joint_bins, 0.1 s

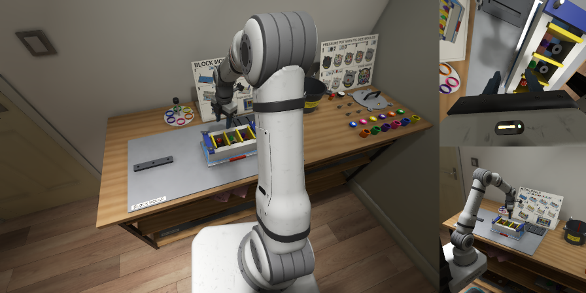R joints -7 28 102 0 50 58, 587 67 125, 0 1 -100, -78 -62 0, 54. Torso joints 452. Base. Camera 0 142 678, 63 -6 -77, -10 -99 0

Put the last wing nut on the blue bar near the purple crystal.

132 138 114 128 133 90 124 128 128 128 128
